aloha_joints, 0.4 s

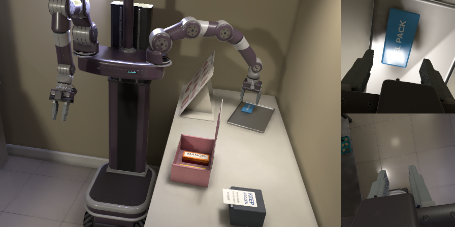R joints 2 29 39 120 -1 -38 0, 403 -200 904, 49 -1 -87, -3 -100 0, 35. L joints 105 64 17 56 -13 39 68, -111 699 874, -16 5 -99, 30 95 0, 78. Torso joints 783. Base. Camera 1683 392 1667, -88 -7 -46, -11 99 8
[1.834, 1.110, 0.292, 0.984, -0.235, 0.676, 1.179, 0.83, 0.041, 0.507, 0.683, 2.096, -0.011, -0.662, -0.005, 0.37, 0.783, 0.000, 0.000, 0.000]

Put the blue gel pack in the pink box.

[1.874, 1.292, 0.241, 0.836, -0.226, 0.674, 1.113, 0.77, 0.041, 0.507, 0.683, 2.096, -0.011, -0.662, -0.005, 0.37, 0.783, 0.000, 0.000, 0.000]
